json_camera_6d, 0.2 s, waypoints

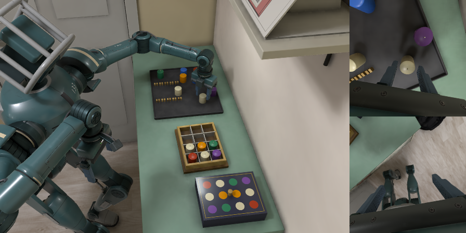R -222 138 950, 1 70 71, -30 68 -66, 110. L 134 -102 1492, 1 70 72, 82 41 -41, 46. Base. Camera 1865, -1 -70 -71
{"right": {"position": [-0.222, 0.138, 0.950], "rotation": [0.952, 0.209, -0.222, -0.304, 0.684, -0.663], "gripper": 0.110}, "left": {"position": [0.134, -0.102, 1.492], "rotation": [0.579, -0.588, 0.565, 0.815, 0.407, -0.412], "gripper": 0.046}, "base": [0.000, 0.000, 0.000]}

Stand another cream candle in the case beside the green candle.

{"right": {"position": [-0.222, 0.138, 0.949], "rotation": [0.952, 0.209, -0.222, -0.305, 0.684, -0.663], "gripper": 0.110}, "left": {"position": [0.134, -0.101, 1.495], "rotation": [0.584, -0.585, 0.563, 0.812, 0.413, -0.412], "gripper": 0.029}, "base": [0.000, -0.001, 0.000]}
